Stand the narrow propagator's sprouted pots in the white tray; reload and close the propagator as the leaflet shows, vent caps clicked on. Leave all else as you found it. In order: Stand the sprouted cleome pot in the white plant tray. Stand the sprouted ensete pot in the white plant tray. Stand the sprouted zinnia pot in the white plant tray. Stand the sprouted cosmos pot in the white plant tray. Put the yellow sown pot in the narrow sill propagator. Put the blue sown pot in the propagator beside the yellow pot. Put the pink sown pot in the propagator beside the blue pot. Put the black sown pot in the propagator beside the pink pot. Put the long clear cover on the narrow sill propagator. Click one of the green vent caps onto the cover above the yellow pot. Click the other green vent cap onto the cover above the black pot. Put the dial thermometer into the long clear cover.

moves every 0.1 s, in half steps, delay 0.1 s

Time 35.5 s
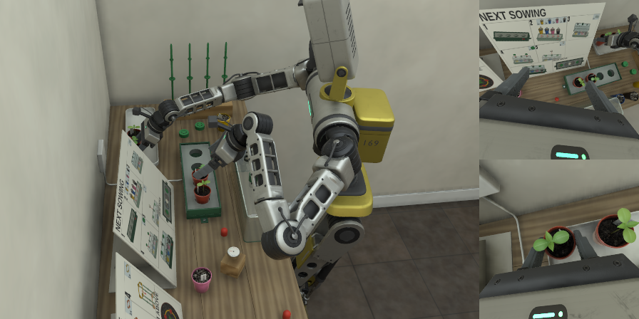C541 R422796589438578489483500599056e521745626 L492728501439577519530500595110e542725432

hold
R500504500500500500512
hold
hold
hold
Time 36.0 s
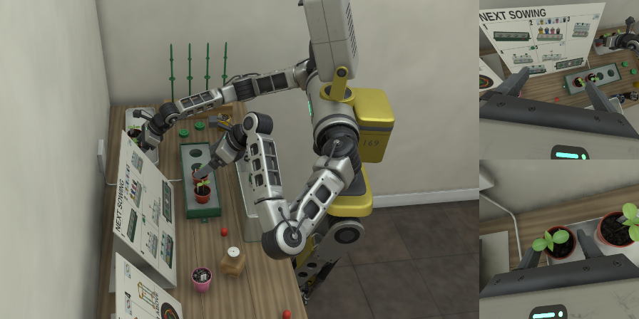C541 R423798589438578489483500599068e521746625 L492728501439577519530500595110e542725432

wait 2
R504472502
R512444503500498500500
R533442506500492500500
R556458512500484500500
R576486516500474500500e543498582
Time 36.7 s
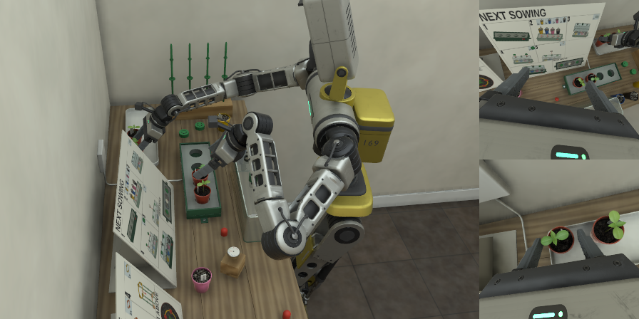C541 R426789590438578488481500598068e523744632 L492728501439577519530500595110e542725432

R588508512500466498500
R590508496500464498500
R584494476500464500500
R574480459500464500500
R566470446498464498500
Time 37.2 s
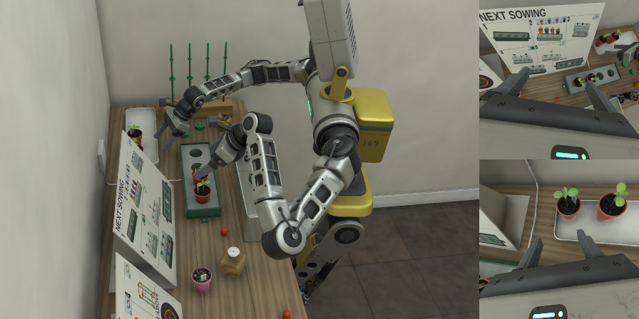C541 R449787590444578471453499588068e536744651 L492728501439577519530500595110e542725432

R563462436498462498500
R565458430500462500500
R569462430500464500500
R573466433500464498503
R580474441500464498500
